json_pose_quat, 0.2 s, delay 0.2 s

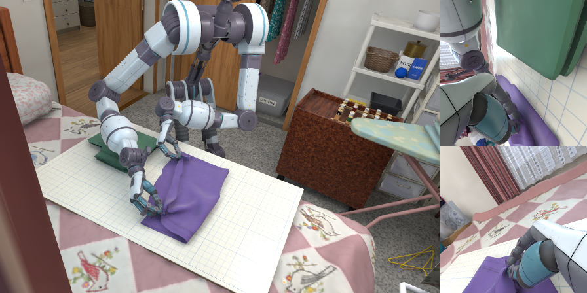R 638 -488 53, 72 54 -45, 59 -80 -1, 0, tips 21 53 151, 29 72 154, 5 68 153. L 354 -288 53, 70 46 -55, -50 86 9, 0, tips 22 -50 152, 29 -69 155, 6 -67 152. Base. Camera 1452 -826 978, -67 47 -57, 48 86 14
{"right": {"position": [0.638, -0.488, 0.053], "rotation": [0.169, -0.809, -0.264, -0.497], "gripper": 0.000, "thumb": [0.021, 0.053, 0.151], "index": [0.029, 0.072, 0.154], "middle": [0.005, 0.068, 0.153]}, "left": {"position": [0.354, -0.288, 0.053], "rotation": [0.445, -0.208, 0.856, 0.159], "gripper": 0.000, "thumb": [0.022, -0.050, 0.152], "index": [0.029, -0.069, 0.155], "middle": [0.006, -0.067, 0.152]}, "base": [0.000, 0.000, 0.000]}

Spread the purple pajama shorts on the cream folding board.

{"right": {"position": [0.637, -0.489, 0.047], "rotation": [0.169, -0.803, -0.264, -0.507], "thumb": [0.025, 0.075, 0.141], "index": [0.029, 0.054, 0.147], "middle": [0.007, 0.063, 0.151]}, "left": {"position": [0.351, -0.290, 0.043], "rotation": [0.460, -0.205, 0.848, 0.168], "thumb": [0.025, -0.073, 0.142], "index": [0.029, -0.051, 0.147], "middle": [0.006, -0.064, 0.151]}}
